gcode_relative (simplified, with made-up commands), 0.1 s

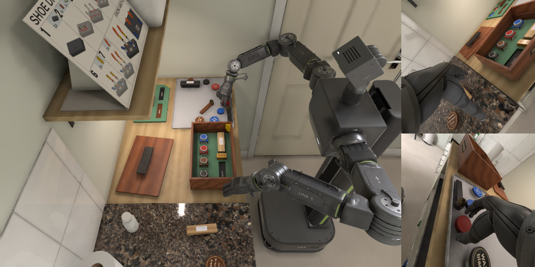R 479 -354 21, 3 5 -100, 46 88 6, 47, tips 13 9 105, 20 68 105, 5 69 105, -8 34 56, -18 33 50. L 468 284 191, 0 0 -100, -97 25 0, 81, tips 13 10 103, 18 -89 104, 3 -90 105, -11 -90 102, -24 -88 86. Base. Camera 576 732 1088, 3 -63 -78, -100 -1 -3

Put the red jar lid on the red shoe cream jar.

T1 G91 G1 X0.0 Y0.0 Z0.0 A0.0 B0.0 C0.0 S33.9
T1 M100 (thumb) 0.0 -1.0 0.0
T1 M100 (index) 0.0 -1.1 0.0
T1 M100 (middle) 0.0 -1.1 0.0
